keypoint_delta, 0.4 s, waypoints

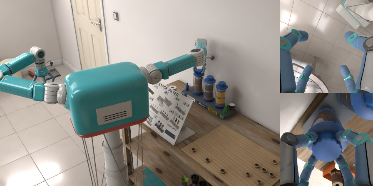R 383 1033 1986, 0 100 0, -84 0 -54, 46, tips 0 -29 123, 30 0 123, 0 30 123, -29 0 123. L -627 913 1649, 0 100 0, 96 0 29, 80, tips 0 46 123, 47 0 123, 0 -47 123, -46 0 123. Base. Camera 1259, -2 52 86, 100 5 0

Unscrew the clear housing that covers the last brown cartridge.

R500501500522499469478499530t500494500i506500500m500506500r493500500 L500500500t500499500i500500500m500500500r500500500 B500500500
